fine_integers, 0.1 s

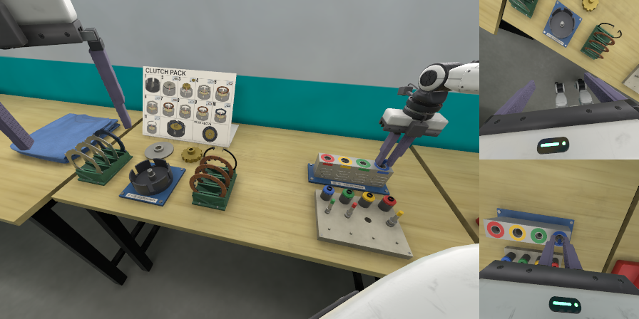R 361 -648 107, 0 0 -100, -62 -78 0, 21. L 493 87 350, 0 0 -100, 0 -100 0, 128. Base. Camera 146 -36 516, 68 -32 -66, -43 -91 0
36075,-64793,10651,29656,-10325,25,2074,49267,8681,34960,31414,-1,39,12800,0,0,0

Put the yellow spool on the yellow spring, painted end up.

35977,-64753,11111,29657,-10326,25,2075,49260,8685,34965,31414,0,40,12800,-27,-1,-3
